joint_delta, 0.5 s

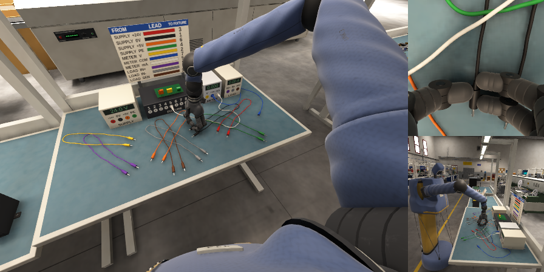R joints 107 28 -126 102 -58 12 -50, 764 -134 6, -3 5 -100, -85 -53 0, 3, tips 0 -15 159, 15 9 160, -15 12 161. Torso joints 680. Base. Head -15 48. Camera 134 -25 643, 64 -17 -75, -26 -97 0

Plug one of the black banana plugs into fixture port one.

R536510519515474527559497t500511494i500493496m500490495 T501 B500500500
